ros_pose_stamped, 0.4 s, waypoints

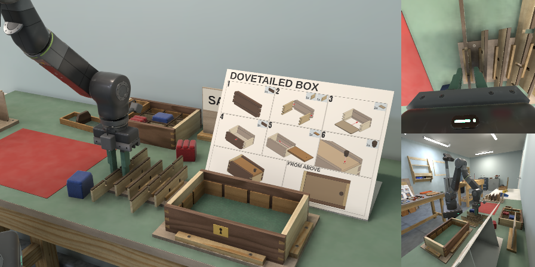R 434 226 880, 0 0 -100, 70 -71 0, 27. Base. Camera 284 -919 1504, 28 86 -42, 95 -32 -2
pose: {position: {x: 0.4338, y: 0.2255, z: 0.8795}, orientation: {x: 0.925, y: 0.380, z: -0.001, w: 0.001}}
gripper: {position: 0.0271}
base: {forward: 0.0000, left: 0.0000, turn_left: 0.000}

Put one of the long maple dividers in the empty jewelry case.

pose: {position: {x: 0.4338, y: 0.2255, z: 0.8735}, orientation: {x: 0.926, y: 0.377, z: -0.002, w: -0.001}}
gripper: {position: 0.0001}
base: {forward: 0.0000, left: -0.0001, turn_left: 0.000}
